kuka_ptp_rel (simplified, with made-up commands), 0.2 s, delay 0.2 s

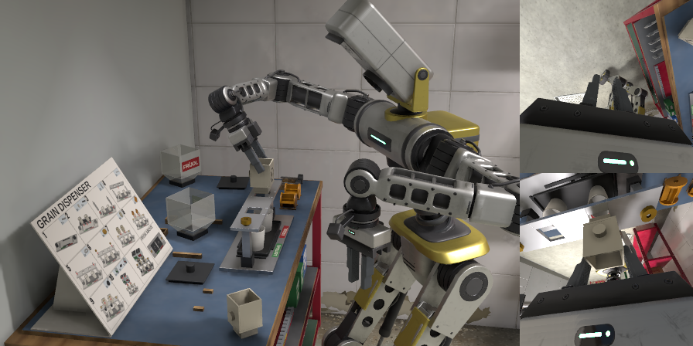R joints 105 64 -97 106 -53 103 -104, 332 -252 1004, -43 25 -87, -50 -87 0, 55. L joints 116 84 -104 119 -82 98 -128, 343 369 976, 0 0 -100, 29 -96 0, 24. Torso joints 369. Base. Camera 874 1405 1628, -29 -89 -35, -95 32 -3

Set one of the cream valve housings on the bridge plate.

R: PTP_REL {A1 -0.53, A2 -0.11, A3 -0.14, A4 -0.17, A5 -0.46, A6 -0.41, A7 -0.36}
R: GRIP(45.2)
